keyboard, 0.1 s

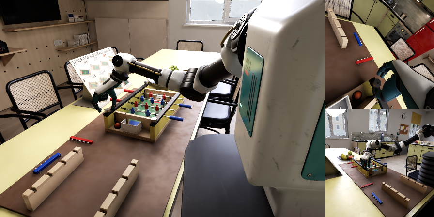R -249 417 837, -1 100 0, -98 -1 -22, 38, tips 16 21 124, 23 75 125, 6 75 125, -10 40 66, -22 39 59. Base. Camera 1286, 0 45 90, 100 0 0

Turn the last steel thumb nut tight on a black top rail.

> d1 f1 q8 x14 thumb -1 -3 1 index 0 1 1 middle 0 1 1
